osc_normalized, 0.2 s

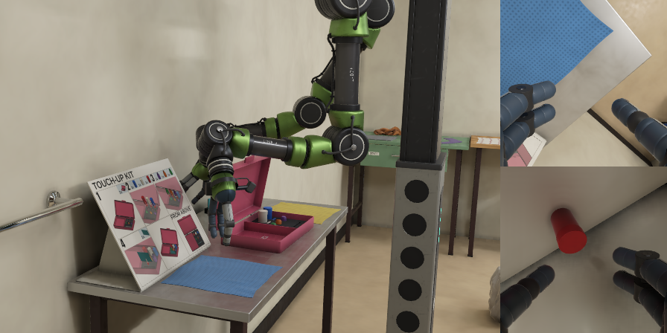R 651 -65 950, 48 12 -87, 31 90 30, 51, tips 0 -35 145, 12 34 147, -12 34 147. L 301 459 1003, 0 -1 -100, -64 77 -1, 50, tips 0 34 145, 12 -33 147, -12 -33 147. Base. Camera -248 1765 1418, 34 -92 -17, -94 -35 2

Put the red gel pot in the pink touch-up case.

[-0.001, 0.004, -0.131, 0.000, 0.000, 0.000, 0.18, 0.000, 0.000, 0.000, 0.000, 0.000, 0.000, 0.000, 0.000, 0.000, 0.000, 0.000, 0.000, 0.000, 0.000, 0.000, 0.21, 0.000, 0.000, 0.000, 0.000, 0.000, 0.000, 0.000, 0.000, 0.000, 0.000, 0.000, 0.000]
